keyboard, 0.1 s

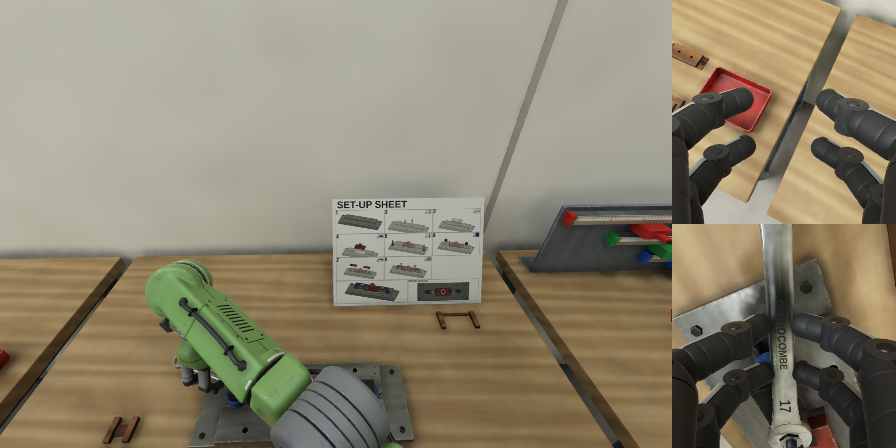R -242 607 327, 0 100 0, 32 0 95, 10, tips 19 -14 146, 18 12 145, -18 13 145, -18 -14 146. L -680 338 268, -31 71 64, 90 0 44, 40, tips 19 28 146, 18 -28 147, -18 -28 147, -18 28 147. Base. Camera 687, 0 58 82, 100 0 0

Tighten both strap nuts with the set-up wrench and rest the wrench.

R> w1 e1 x10
